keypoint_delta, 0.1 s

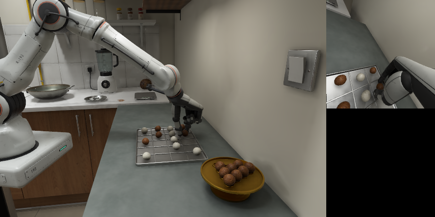R 88 367 872, 0 100 0, 71 0 70, 11, tips 21 43 177, 22 88 178, 9 62 105, -14 57 94, -30 56 84. Base. Camera 397, 0 29 96, 100 2 0

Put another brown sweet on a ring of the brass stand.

R500500500508500507492500492t501505498i501495498m500500495r500500496l501500496 B500500500
